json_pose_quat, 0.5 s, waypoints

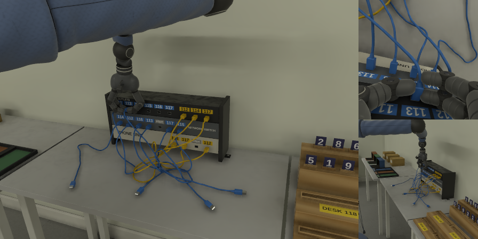R 819 -117 181, 13 14 -98, -15 98 12, 5, tips 0 -15 158, 15 13 160, -15 13 161. Base. Camera -198 -680 624, 87 29 -39, 30 -95 -4
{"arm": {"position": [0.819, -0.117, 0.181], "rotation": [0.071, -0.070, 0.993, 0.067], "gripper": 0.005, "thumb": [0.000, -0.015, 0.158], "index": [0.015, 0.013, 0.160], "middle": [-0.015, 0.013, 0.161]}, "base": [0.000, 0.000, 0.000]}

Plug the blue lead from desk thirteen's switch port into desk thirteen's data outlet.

{"arm": {"position": [0.820, -0.117, 0.181], "rotation": [0.065, -0.070, 0.994, 0.059], "gripper": 0.023, "thumb": [0.000, -0.023, 0.159], "index": [0.015, 0.022, 0.160], "middle": [-0.015, 0.022, 0.160]}}
